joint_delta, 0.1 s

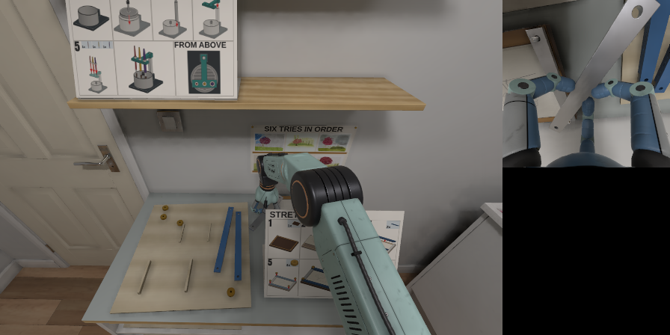R joints -13 59 60 -2 55 -38, 631 155 71, 1 0 -100, 61 79 1, 21, tips 0 -25 133, 11 10 130, -12 10 130. Torso joints 307. Base. Camera 56 211 771, 78 1 -63, 1 -100 0

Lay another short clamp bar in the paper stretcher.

R545493512500495383485t500506497i500496499m500497499 B500500500
